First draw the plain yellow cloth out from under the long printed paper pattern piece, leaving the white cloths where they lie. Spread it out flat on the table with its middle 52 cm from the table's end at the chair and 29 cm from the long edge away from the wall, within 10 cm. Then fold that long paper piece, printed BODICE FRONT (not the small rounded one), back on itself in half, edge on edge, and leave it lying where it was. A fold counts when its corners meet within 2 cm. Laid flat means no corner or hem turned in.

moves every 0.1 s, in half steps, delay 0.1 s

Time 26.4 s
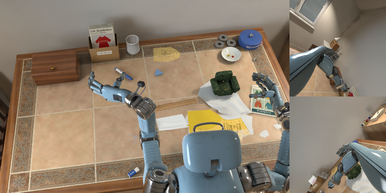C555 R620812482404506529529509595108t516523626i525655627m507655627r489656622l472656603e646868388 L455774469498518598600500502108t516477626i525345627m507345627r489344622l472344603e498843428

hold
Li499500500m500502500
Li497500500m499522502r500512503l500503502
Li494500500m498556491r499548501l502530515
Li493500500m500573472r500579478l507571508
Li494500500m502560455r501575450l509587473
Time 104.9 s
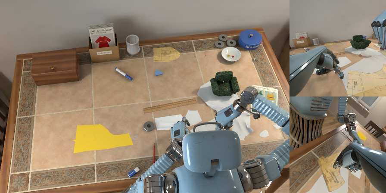C555 R592866451532595502410531469000t518580626i518595628m507569581r490564558l478562551e663820417 L551882460556581516514510401021t517443628i516379627m507431582r491437572l480439563e477878369

L527532489502502486500
L521530494
R500498503 L511526499
R508494512499496504500 L506514500501500498500
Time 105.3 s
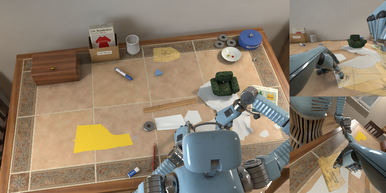C555 R592866452532595502410531470000t518580626i518595628m507569581r490564558l478562551e663820417 L556888459561577516513510401021t517443628i516379627m507431582r491437572l480439563e480880364

R515488523496494507500
R519486530496492507500 Lt499500500
R520484532498490509500
R521484534497490510500
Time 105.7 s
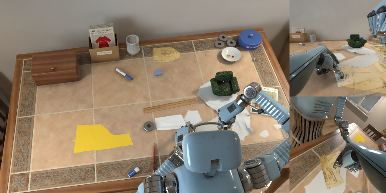C555 R595863457526597501410525463000t518580626i518595628m507569581r490564558l478562551e661821419 L556888459562577516513510401020t517442628i516379627m507431582r491437572l480439563e480880363

R523484532495492509500 Lt498500500
R519486530496492507500
R516488524498494506500
R508492515
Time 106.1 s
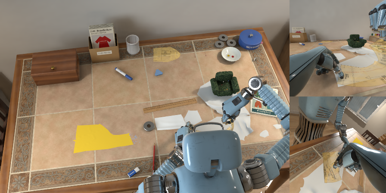C555 R599860463520598500411518458000t518580626i518595628m507569581r490564558l478562551e659821421 L556888459562577516513510401020t517442628i516379627m507431582r491437572l480439563e480880363

R503498505500498500500
Lt497500500
hold
hold
hold
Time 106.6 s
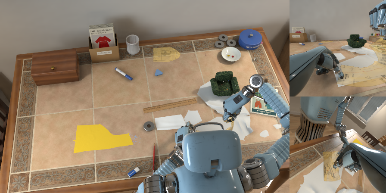C555 R600859465519598500411517457000t518580626i518595628m507569581r490564558l478562551e658821423 L556888459562577516513510401020t517442627i516379627m507431582r491437572l480439563e480880363

Lt497501499
hold
hold
hold
hold
hold
hold
hold
Lt497502500
hold
hold
hold
Lt496502499
hold
hold
L497504500
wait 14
Lt497502500
hold
hold
hold
L498504499
hold
Lt497501499
hold
hold
hold
hold
hold
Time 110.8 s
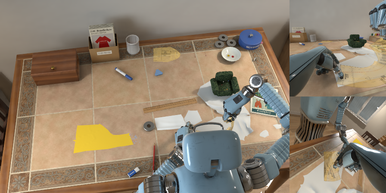C555 R600859465519598500411517457000t518580626i518595628m507569581r490564558l478562551e658821423 L556888459562577516513510401020t516442627i516379627m507431582r491437572l480439563e480880363

hold
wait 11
L497504500500494500500
L496504499500486500500
L495504496500480503500
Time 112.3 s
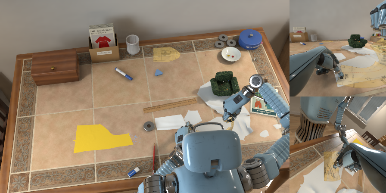C555 R600859465519598500411517457000t518580626i518595628m507569581r490564558l478562551e658821423 L555888459562576519518510402020t516442627i516379627m507431582r491437572l480439563e483881361

L494504495500474503500t497503500e551516470
L492504494500472500500e556514471
L494504492500472500500e548510478
L495504493500478503500e532504490
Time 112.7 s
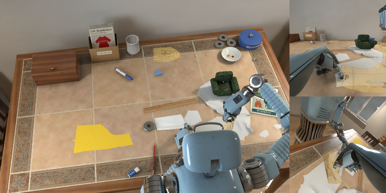C555 R600859465519598500411517457000t518580626i518595628m507569581r490564558l478562551e658821423 L554888458557576530537510407021t516443628i516379627m507432582r491437572l480439563e494884356

L495504496500484503500e518502497
Lt497501499
L498504499500496500500
hold
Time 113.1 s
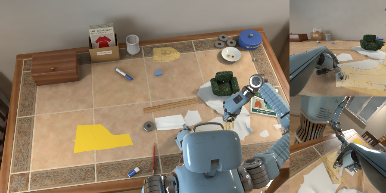C555 R600859465519598500411517457000t518580626i518595628m507569581r490564558l478562551e658821423 L554888458554577535543510410021t516443627i516379627m507432582r491437572l480439563e496885355

Lt497501500
hold
hold
hold
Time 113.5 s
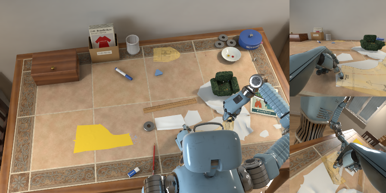C555 R600859465519598500411517457000t518580626i518595628m507569581r490564558l478562551e658821423 L554888458554577535544510411021t516443628i516379627m507432582r491437572l480439563e497885355

hold
hold
Lt498500499
hold
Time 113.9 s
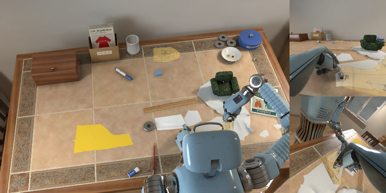C555 R600859465519598500411517457000t518580626i518595628m507569581r490564558l478562551e658821423 L554888458554577535544510411021t516443628i516379627m507432582r491437572l480439563e497885355

hold
hold
hold
hold
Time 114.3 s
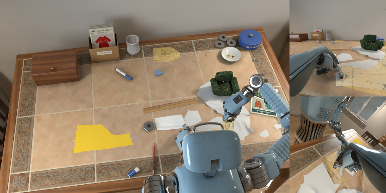C555 R600859465519598500411517457000t518580626i518595628m507569581r490564558l478562551e658821423 L554888458554577535544510411020t516441627i516379627m507431582r491437572l480439563e497885355

hold
Lt497502500
hold
Lt497503500
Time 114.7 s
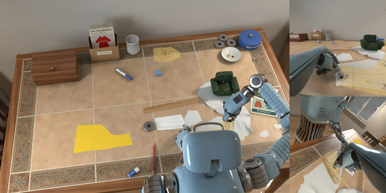C555 R600859465519598500411517457000t518580626i518595628m507569581r490564558l478562551e658821423 L554888458554577535544510411020t516442627i516379627m507431582r491437572l480439563e497885355

hold
hold
hold
hold
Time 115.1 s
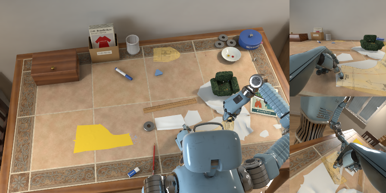C555 R600859465519598500411517457000t518580626i518595628m507569581r490564558l478562551e658821423 L553888458554577535544510411021t516443628i516379627m507432582r491437572l480439563e497885355

hold
hold
hold
Lt498501499
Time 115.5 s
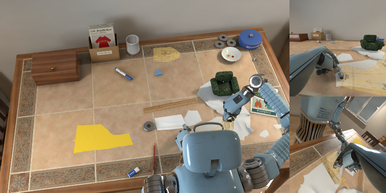C555 R600859465519598500411517457000t518580626i518595628m507569581r490564558l478562551e658821423 L553888458554577535544510411021t516443628i516379627m507432582r491437572l480439563e497885355

hold
hold
hold
Lt497502499
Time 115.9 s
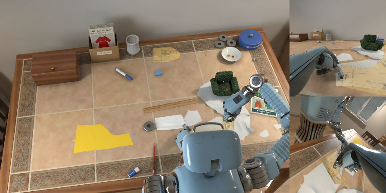C555 R600859465519598500411517457000t518580626i518595628m507569581r490564558l478562551e658821423 L554888458554577535544510411020t516442627i516379627m507431582r491437572l480439563e497885355

hold
hold
hold
hold
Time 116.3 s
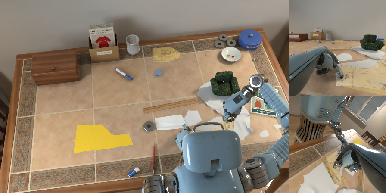C555 R600859465519598500411517457000t518580626i518595628m507569581r490564558l478562551e658821423 L554888458554577535544510411020t516441627i516379627m507431582r491437572l480439563e497885355

Lt497503499
hold
hold
hold
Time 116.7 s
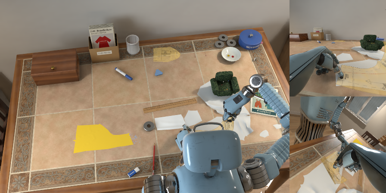C555 R600859465519598500411517457000t518580626i518595628m507569581r490564558l478562551e658821423 L554888458554577535544510411020t516442627i516379627m507431582r491437572l480439563e497885355

hold
Lt497504499
hold
hold
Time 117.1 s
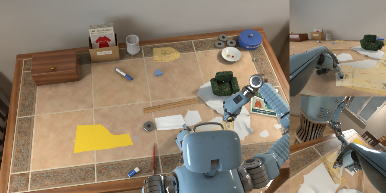C555 R600859465519598500411517457000t518580626i518595628m507569581r490564558l478562551e658821423 L554888458554577535544510411020t516442627i516379627m507431582r491437572l480439563e497885355

hold
hold
hold
hold
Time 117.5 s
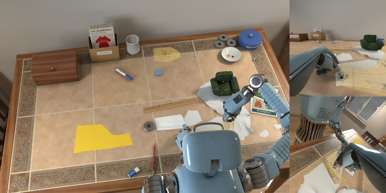C555 R600859465519598500411517457000t518580626i518595628m507569581r490564558l478562551e658821423 L554888458554577535544510411020t516442627i516379627m507431582r491437572l480439563e497885355

Lt497504500
hold
hold
hold
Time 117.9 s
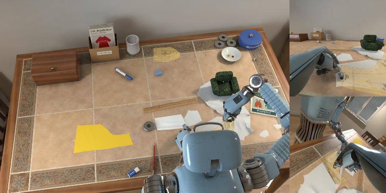C555 R600859465519598500411517457000t518580626i518595628m507569581r490564558l478562551e658821423 L553888458554577535544510411022t516444628i516379627m507432582r491437572l480439563e497885355

hold
hold
hold
Lt497501499
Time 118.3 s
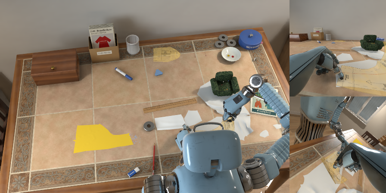C555 R600859465519598500411517457000t518580626i518595628m507569581r490564558l478562551e658821423 L553888458554577535544510411022t516444628i516379627m507432582r491437572l480439563e497885355

hold
hold
R492492488501506498500 Lt497501499
R484484476501512498500
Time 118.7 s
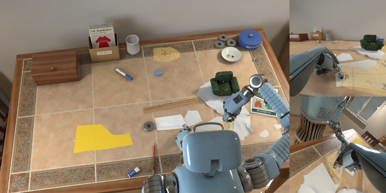C555 R599859464520598500411518458000t518580626i518595628m507569581r490564558l478562551e659821422 L554888458554577535544510411021t516443627i516379627m507431582r491437572l480439563e497885355

R479478469501514496500
R475478468501514496500
R469482468501514496500
R463488469502516494500e509482492
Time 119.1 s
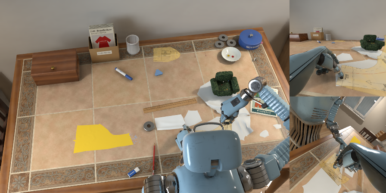C555 R594854457523597499408522468000t518580626i518595628m507569581r490564558l478562551e662818418 L554888458554577535543510410020t516442627i516379627m507431582r491437572l480439563e497885355

R458496475503516490500
R455502482503514487500
R452506485503512487500
R452510488503512487500
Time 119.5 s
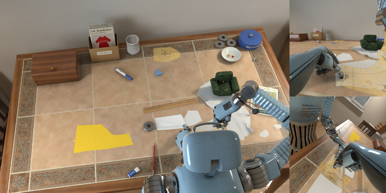C555 R585855452533595498407532479000t518580626i518595628m507569581r490564558l478562551e661816421 L554888458554577535544510411020t516442627i516379627m507431582r491437572l480439563e497885355

R455512488503512487500
R457516489502510488500 Lt497503500
R461518490502508491500
R465520494502508494500
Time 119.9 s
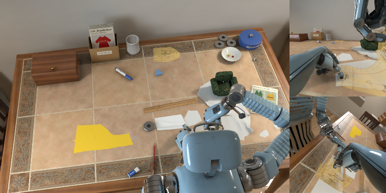C555 R576858450541591497410541487000t518580626i518595628m507569581r490564558l478562551e654818428 L553888458554577535544510411021t516443628i516379627m507431582r491437572l480439563e497885355

R470520495502506494500
R473518495501506496500
R483510496
hold
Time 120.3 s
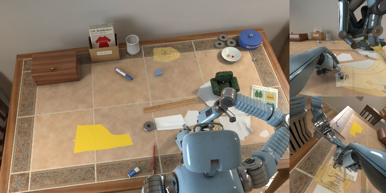C555 R570861449544590495411544491000t518580626i518595628m507569581r490564558l478562551e650820431 L553888458554577535544510411021t516443628i516379627m507432582r491437572l480439563e497885355

hold
R502500501500500500500 Lt498501499
hold
R500500500
hold
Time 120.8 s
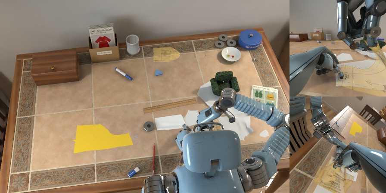C555 R570861449544590496411544491000t518580626i518595628m507569581r490564558l478562551e650820431 L554888458554577535544510411020t516442627i516379627m507431582r491437572l480439563e497885355

R500502500500500503500
R503510500499500510500
R504518498499500517500
R501522498498500521500
R496522499499500517500 L497500500
